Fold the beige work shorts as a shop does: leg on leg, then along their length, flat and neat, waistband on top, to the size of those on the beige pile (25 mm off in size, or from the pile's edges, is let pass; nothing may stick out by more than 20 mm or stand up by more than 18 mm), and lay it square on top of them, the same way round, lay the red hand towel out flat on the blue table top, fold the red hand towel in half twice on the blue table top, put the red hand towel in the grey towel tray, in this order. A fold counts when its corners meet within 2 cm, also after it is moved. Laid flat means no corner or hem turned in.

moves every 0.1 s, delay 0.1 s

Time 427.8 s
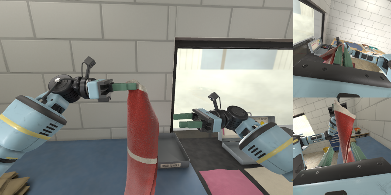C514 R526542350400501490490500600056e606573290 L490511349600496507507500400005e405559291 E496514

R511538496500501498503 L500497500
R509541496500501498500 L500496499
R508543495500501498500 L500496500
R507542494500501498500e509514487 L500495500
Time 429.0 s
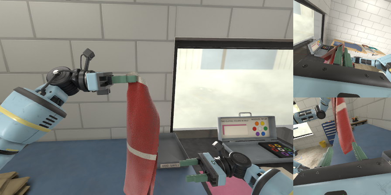C514 R533594345400507495495500600059e611594275 L490504349600496507507500400005e406554292 E496514

R499529497 L500493500
R498526497 L500493500
R499524498 L500494500
R498521498e497505500 L500494500
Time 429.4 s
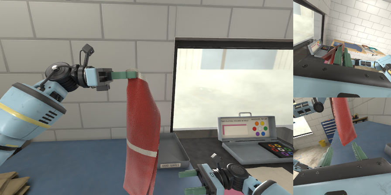C514 R532606344400507495495500600059e609598273 L490501349600496507507500400005e407552292 E496514

R498517498 L500495500
R499509499
L500499500
hold
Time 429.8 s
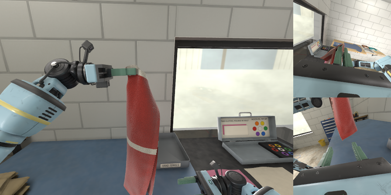C514 R532612344400507495495500600059e608599273 L490499349600496507507500400005e408550292 E496514

hold
hold
hold
hold
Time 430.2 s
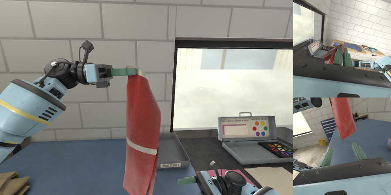C514 R532612344400507495495500600059e608599273 L490499349600496507507500400005e408550292 E496514

hold
hold
E500512
E500539
